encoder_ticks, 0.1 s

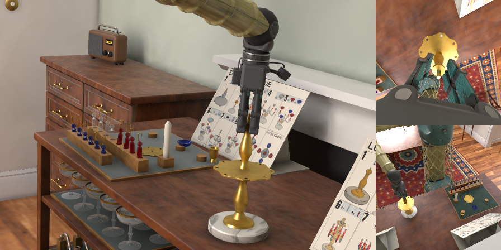R joints 112 66 52 90 100 73 58, 743 -558 279, -1 1 -100, -62 -79 0, 34. Torso joints 846. Base. Camera -111 -1728 657, 49 83 -26, 87 -49 7
3326,2795,2638,3075,3188,2877,2706,34,846,0,0,2048

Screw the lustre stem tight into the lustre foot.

3323,2796,2643,3076,3183,2880,2425,34,846,0,0,2048
